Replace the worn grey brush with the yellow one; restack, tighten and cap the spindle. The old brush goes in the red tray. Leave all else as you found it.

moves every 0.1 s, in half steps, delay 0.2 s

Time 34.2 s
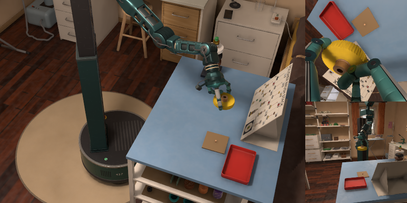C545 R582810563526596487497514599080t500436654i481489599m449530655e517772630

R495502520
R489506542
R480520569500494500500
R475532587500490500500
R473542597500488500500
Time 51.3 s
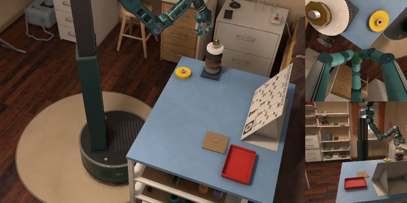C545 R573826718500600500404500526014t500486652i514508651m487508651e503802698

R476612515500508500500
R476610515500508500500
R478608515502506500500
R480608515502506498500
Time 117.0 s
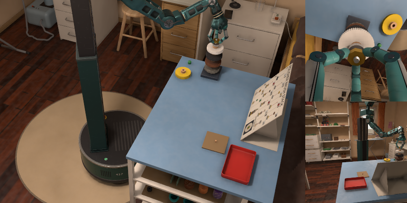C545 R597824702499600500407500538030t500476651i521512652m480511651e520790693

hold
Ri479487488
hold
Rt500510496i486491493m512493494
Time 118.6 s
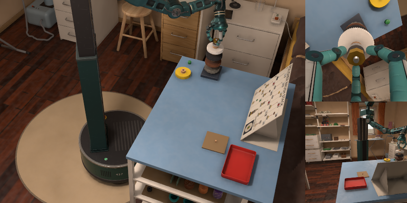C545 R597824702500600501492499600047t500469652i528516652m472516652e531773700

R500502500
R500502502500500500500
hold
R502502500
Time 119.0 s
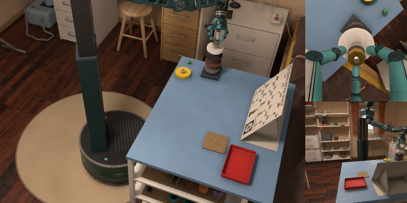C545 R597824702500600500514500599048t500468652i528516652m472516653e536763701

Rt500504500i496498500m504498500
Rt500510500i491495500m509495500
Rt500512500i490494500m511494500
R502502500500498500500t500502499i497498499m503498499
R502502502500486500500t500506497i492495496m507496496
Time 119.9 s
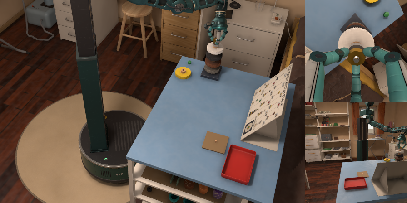C545 R597824702500600500499500600031t500476652i522513652m480511651e534768700

R498498500500392498500t500514494i482489491m515492493
R498498500500390498500t500515493i480488489m517490491
R500498498500390500500t500517493i478486488m519489490
R500496498500390500500
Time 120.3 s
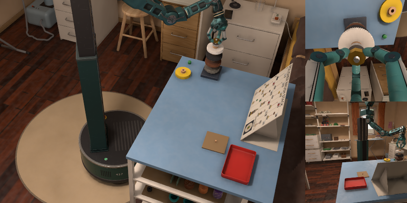C545 R597824702500600500426500568030t500476652i521512652m481511651e522787695

R500496498500414498500i478486488
R502496496500458498500i478486488
hold
hold
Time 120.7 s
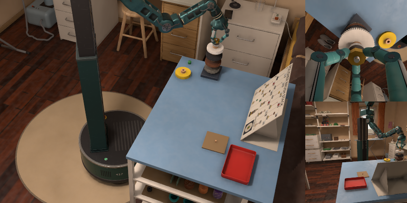C545 R597824702500600499400500505030t500477652i521512652m481511651e519791690

R502500498t500513494i483489491m515492492
R502502498502510500500t500504499i494496498m505497498
R500502496502550500500t500499500i501500500m499500500
R500502498500590502500t500499500m499501500
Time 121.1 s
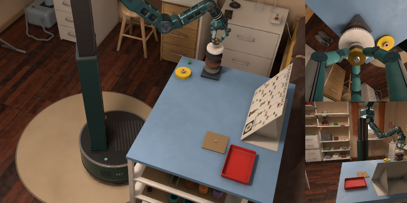C545 R597824702500600500400500504030t500477652i521512652m481511651e519791690

R502504498500608502500t500499500i502501500m499501500
R502504500500612500500t500499500i502501500m499501500
R500502500498612500500t500495500i505503500m495503500
R500500500498608502500t500494500i505503500m494503500
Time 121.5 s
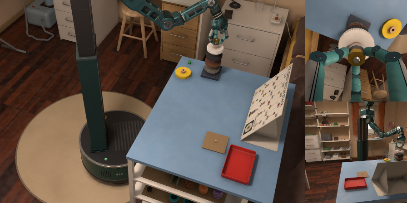C545 R597824702500600501417499555035t500475652i523513652m478512652e522788695

R500500500498596502500t500495500i503502500
R502502502500584500500t500497500
R502502502500570500500
R500500498500542500500
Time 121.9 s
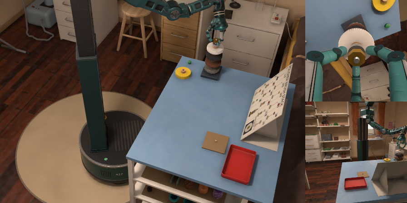C545 R597824702500600500489500599047t500469652i528516652m473516652e533770700

hold
hold
hold
Rt500503500i497498500m502499500
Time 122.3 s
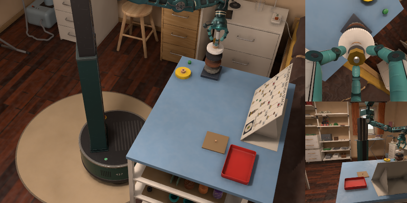C545 R597824701500600500515500599048t500468652i528516652m472516652e536763700

R502502502500498500500t500509500i492496500m507496500
Rt500512500i490494500m510494500
R502504500500492500500t500507500i494496500m510494500
R502502500500466500500t500499500i498499500m504498500
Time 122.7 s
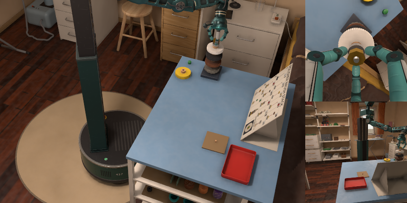C545 R597824702500600500514500599035t500475653i522513653m477513652e536763700

R500502500500438500500t500505498i493496497m504498498
R500502500500420500500t500513494i484491492m512493493
R500502500498404500500t500520491i477486486m519489488
R500500498500394500500t500517493i480488489m516491491
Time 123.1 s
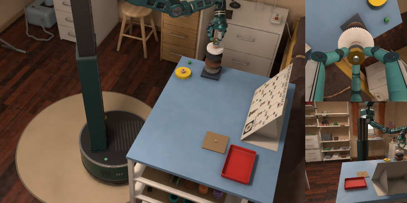C545 R597824702500600501474499596032t500476653i521512653m480512652e530775699

R500500498500390500500t500516493i481489490m514492492
R500500498500390498500t500518492i480487489m516491491
R500500498500390498500t500519491i478486487m519489490
R502500498500404498500t500520491i477486487
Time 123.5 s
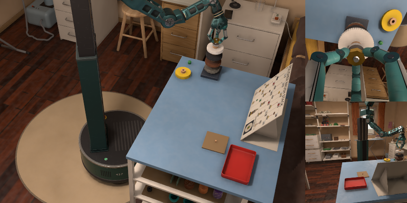C545 R597823702499600500412499547030t500476652i521512652m481511651e521788694

R502500498500446498500i477486487
Ri478485487
R502502498502498502500t500519491i478485487
Ri478485487
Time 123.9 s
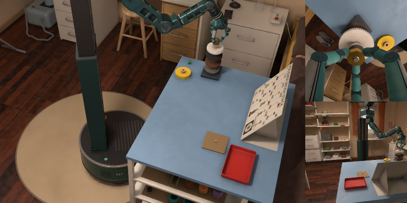C545 R597823702501600499400501504030t500476652i520512652m480511651e519792691

Ri478485487
R502498498i478485487
R502486498i478485487
R502470498i478485487
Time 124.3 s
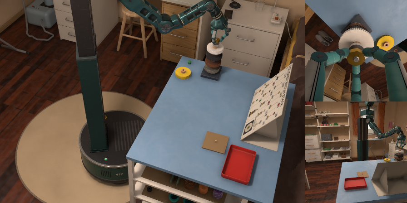C545 R597823702500600500400500503030t500476652i520512652m480511651e519791690

R500452496500502500500i478485487
R494446492500504500500i478485487
R481464477500510502500i478485487
R465486461500516502500i478484487
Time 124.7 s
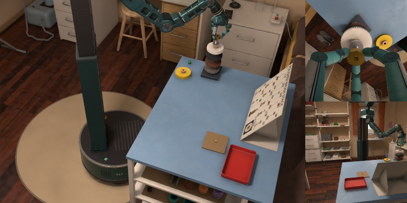C545 R597815701501600500400501504030t500476652i521512652m481511651e521790690

R448504442500524502500i478484487
R436518432500528502500i478484487
R438540432500532502500i479484487
R448562442500534500500i479484487
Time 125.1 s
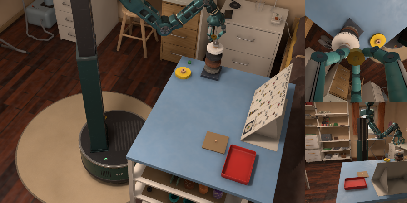C545 R586813689500600500402500520030t500476652i520512652m481511651e515795686

R461584459500534502500i479484487m518488490
R475598473500534502500i479484487m518488490
R485604482498532500500i479483487m518488490
R484606484498530500500i479483487m518488490
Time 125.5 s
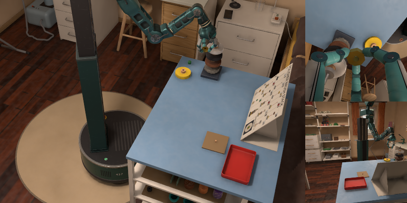C545 R578827680500600501409500542030t500476652i521512652m481511651e506803682

R484604486500528500500i479483487m518488490
R486606484500528500500i479483487m518488490
R486604484500528500500i479483487m518488490
R488602488500524500500i479483487m518488490
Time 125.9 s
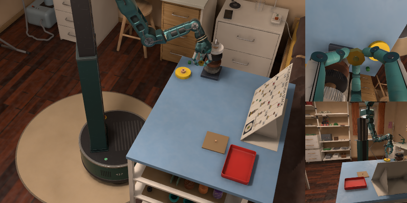C545 R574853676500600500423499563030t500476652i521512652m481511651e496808681

R492596492498518498500i479483487m518488490
R496588496498510498500i479483487m518488490
R498576500i479482487m518488490
R500564500i479482487m518488490
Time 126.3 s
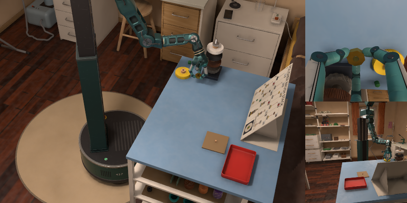C545 R572874674500600500432500573030t500476652i521512652m481511651e495809681

R500544500i479482487m518488490
R500526500i479482487m518488491
Ri479482487m518488491
Ri480482487m517488491
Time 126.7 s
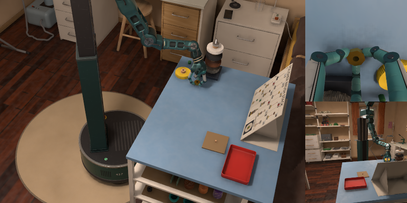C545 R572884674500600500432500573030t500476652i520512652m481511651e497808681

R500504500t501520491i480482487m517488490
Rt501520491i480482487m517488490
Rt500513494i486488492m512492494
Rt500503499i497497499m503498499
Rt500499500i501500500m499500500
Rt500499500i501501500m499501500
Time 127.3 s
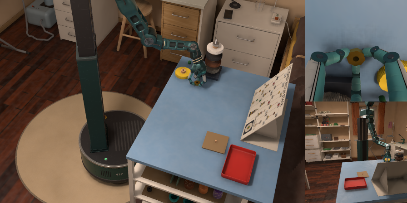C545 R572884674500600500432500573030t500476652i521512652m481511652e497808681

Rt500498500i501501500m498501500
Rt500498500i502501500m498501500
R502500500t500493500i506503500m494504500
R502484500t500488500i512507500m489506501
R500464500t500485500i514508500m486508501
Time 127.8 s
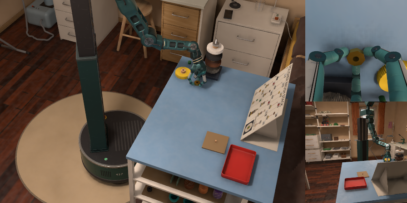C545 R572883674500600500432500573039t500472653i524514653m477513652e497808681

R500444500
R500438500m493504500
R500452500i502501500
R500474500
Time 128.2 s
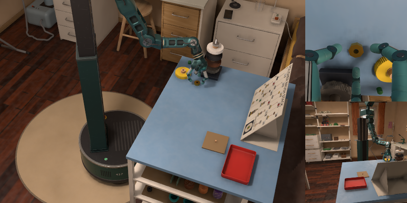C545 R572872674501600500432500573068t500457653i537521653m464521653e494809681

hold
R502500500
hold
hold
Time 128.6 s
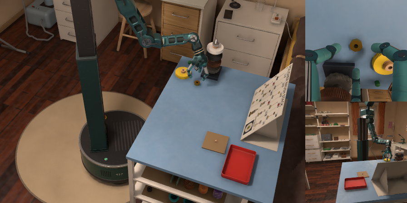C545 R572868674500600500432500573070t500457653i538522653m463522653e494809681

Rt500484500i491495500m488507500
Rt500480499i495497502m487508500
Rt500481499i487493497m487508500
Rt500488500i487493496m487508499
Rt500493500i487493496m489506499
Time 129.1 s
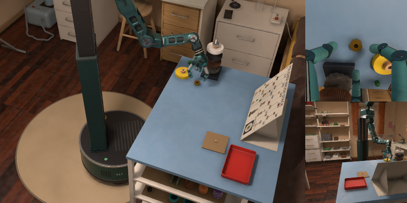C545 R572868674500600500432500573084t500441652i532519654m453527653e494809681

Rt500494500i488493495m491505499
Rt500494500i488493494m494504500
Rt500495500i488493494m495503500
Rt500495500i489494493m496502500
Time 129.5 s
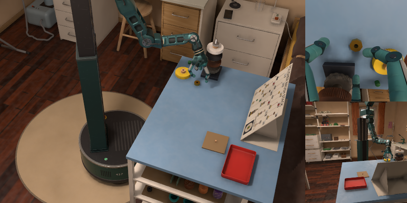C545 R572868674500600500432500573088t500432652i519511649m442534652e494809681

Rt500495500i489494492m497502500
Rt500495500i490494492
Rt500496500i490494491
R500500502i491495491
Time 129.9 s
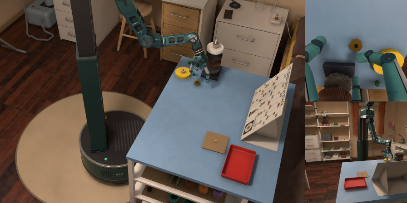C545 R572868674500600500432500573086t500424652i504502639m436537652e494809681

R500486504500500498500i491495490
R498468510500500496500i492495490
R491446524502502492500i492496490
R487428538504504486500i493496489
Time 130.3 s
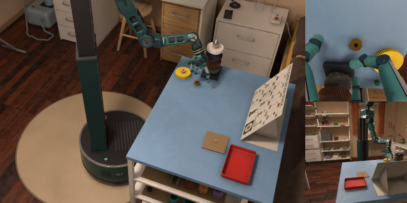C545 R572867674501600500432501573090t500421652i494497630m435537652e494809681

R485416546505504482500i493496489
R485414548503502482500i494496489
R487414548502502484500i495497489
R487414548504504484500i497498491
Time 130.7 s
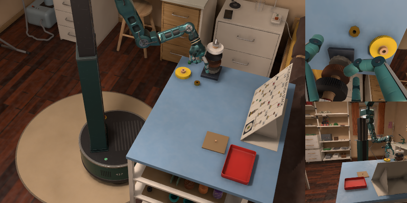C545 R570851682511599502434506575097t500421652i486492618m435537652e488811683

R489420544504504484500i498499493
R489432538504502486500t500502500i500500494
R493450528502502490500t500503500i500500495
R496470516t500503500i501500495
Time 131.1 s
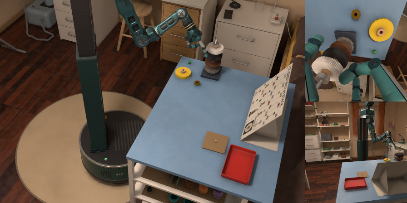C545 R567831693525597504437513577100t500422652i481489606m435537652e486812687

R500488508i501500496
R502500502500500500500
hold
hold
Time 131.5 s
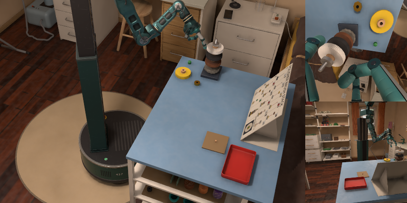C545 R566824696529596505438515577098t500425652i481489600m435537652e488811688

Rt500501500
Rt500502500
R510502500t500502500
R530504505t500502500
R556506510
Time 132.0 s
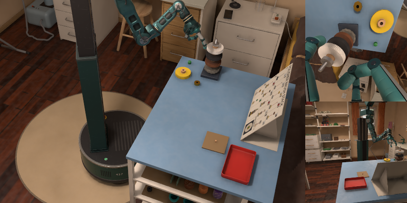C545 R567825696529596505438515577097t500426652i482489599m435537652e488811688

R580506512
R584510514t500501500
R572516512
R552532508
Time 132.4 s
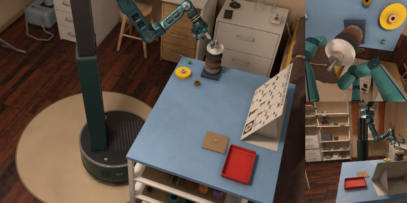C545 R582826698528596505438514577096t500428652i482489599m435537652e499806691

R528552505
R510558502
R502548502
R500530500
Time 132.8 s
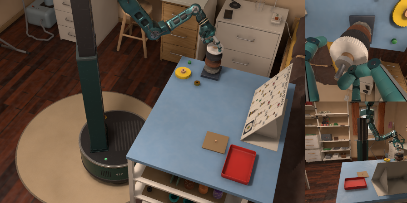C545 R589834700528596505438514577095t500428652i482489599m435537652e503804692

R500514500
hold
hold
hold
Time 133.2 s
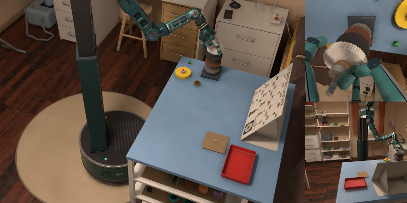C545 R589839700529596505438515577095t500428652i482489599m435537652e501805691

hold
Rt500507501m512493502
Rt500514503m514492503
Rt500514502m514492502
Rt500510501m514492501
Rt500508500m514492501
Rt500509501
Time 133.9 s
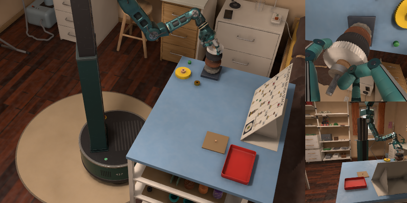C545 R589839700529596505438515577082t500438654i482489599m444532654e501805691

hold
Rm512493501
Rt500509500
hold
hold
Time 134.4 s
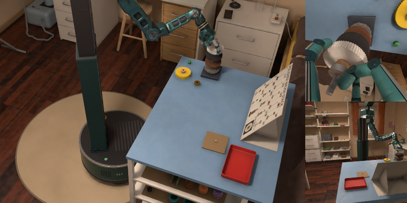C545 R589838700529596505438515577081t500438655i482489599m445532654e501805691

hold
R500490500
R500472500
R500444500
R500424500
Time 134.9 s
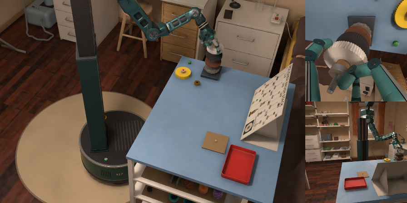C545 R589837700528596505438515577081t500438655i482489599m444532655e501805691

R500412500
R498414498
R490428490500502500500
R483446479500506500500
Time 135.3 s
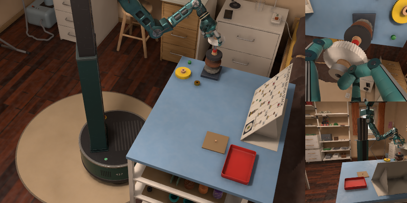C545 R589818700529596505438515577081t500438655i482489599m445532655e507800693

R465476463500510500500
R448502446500514500500
R436522434500520500500
R430532428500522500500
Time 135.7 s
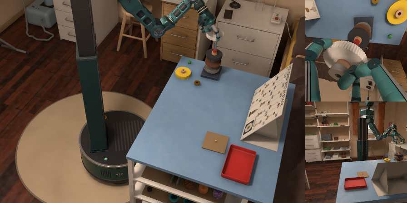C545 R582811692529596503444515581081t500438655i482489599m445532655e505802691

R430542430500522502500
R434552432500522502500
R438562436500522500500
R440566438500522500500
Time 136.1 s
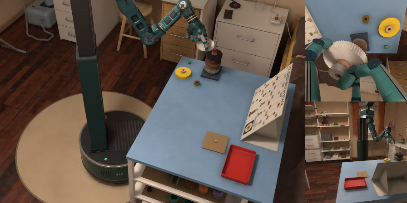C545 R567819676529596498458514590081t500438655i482489599m445532655e492810684

R442568440498522500500
R442570440498522500500
R442570440500522500500
R442570440500522502500
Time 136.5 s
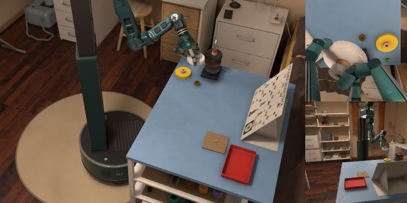C545 R555832665529596494472515595081t500438655i482489599m445532655e479814680

R442570440498522502500
R444570438498522500500
R444570438500522500500
R444568440500522500500
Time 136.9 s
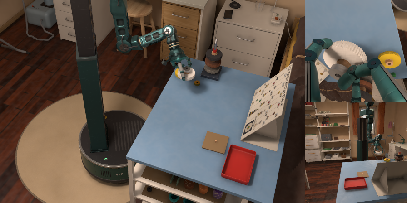C545 R543847651527596489488514598081t500438655i482489599m445532655e464816678

R444570442498520500500
R448572446498520500500
R463578459498516500500
R479582473498508500500
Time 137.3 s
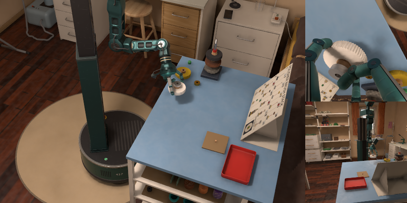C545 R529864636525596485505514599081t500438655i482489599m445532655e452816680

R490580488498504500500
R498570498
R500550502
R500530500
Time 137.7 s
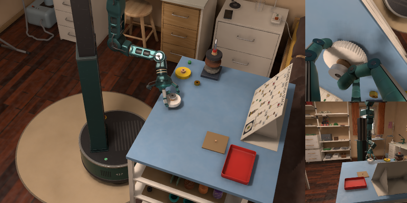C545 R526879633524596484510514599081t500438655i482489599m445532655e452816681

R500514500
hold
hold
hold
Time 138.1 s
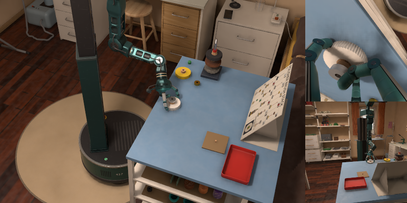C545 R526884633524596483510515598081t500438654i482489599m445532655e453816680

hold
Rt500493498m494503500
Rt500491497m493504499
Rt500491497m491505499
Rt500491496m491505498
Rt500497498m495503499
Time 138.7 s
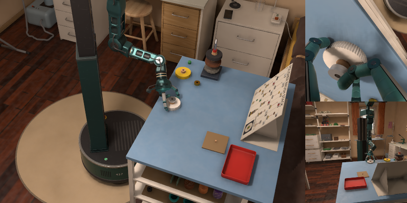C545 R526885633524596483510515598091t500430652i482489599m439535654e453816680

Rt500502500m498501499
Rt500502502
hold
hold
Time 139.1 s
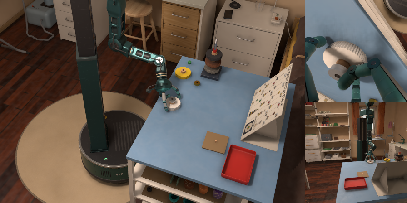C545 R526885633524596483510515598095t500429651i482489599m435538653e453816680

R500484500
R502460500
R502440504500498500500
R506428512500496500500
